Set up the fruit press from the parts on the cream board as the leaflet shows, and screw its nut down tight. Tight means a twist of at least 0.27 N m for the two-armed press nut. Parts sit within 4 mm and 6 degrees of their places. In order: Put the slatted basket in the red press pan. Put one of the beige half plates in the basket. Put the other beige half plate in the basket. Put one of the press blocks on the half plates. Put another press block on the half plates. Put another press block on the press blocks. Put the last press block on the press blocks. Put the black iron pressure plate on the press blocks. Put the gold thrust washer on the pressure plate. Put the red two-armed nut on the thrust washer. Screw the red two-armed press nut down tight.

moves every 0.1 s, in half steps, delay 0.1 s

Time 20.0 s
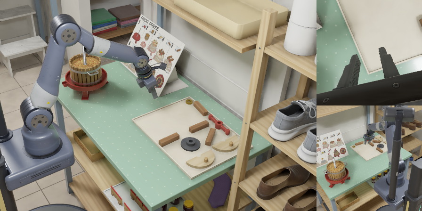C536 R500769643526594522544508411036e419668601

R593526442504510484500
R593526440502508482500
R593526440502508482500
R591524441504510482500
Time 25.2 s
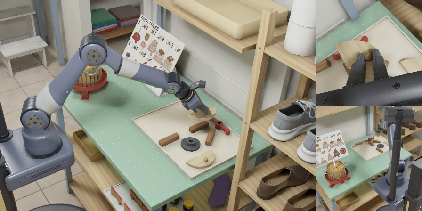C536 R554765612568572515523500403015e441680593

R402492550
R404494552
R408494554502500500500
R407494556
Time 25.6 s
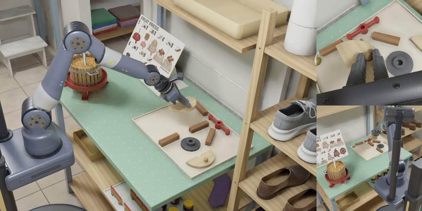C536 R533763623568572515522499403015e427671597

R407494556
R407494556
R409494557502502502500
R411496559
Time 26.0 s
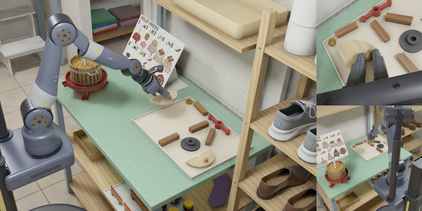C536 R512762635568572515522499403015e413665599

R411494561
R411492561
R413492561
R413492563
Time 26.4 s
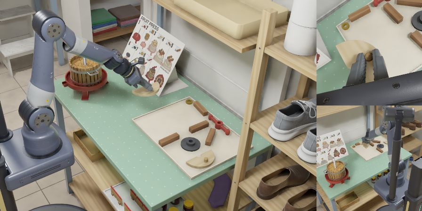C536 R493760648568572515521500402015e402662601

R415492561
R413490563
R415490563
R417490565502500502500
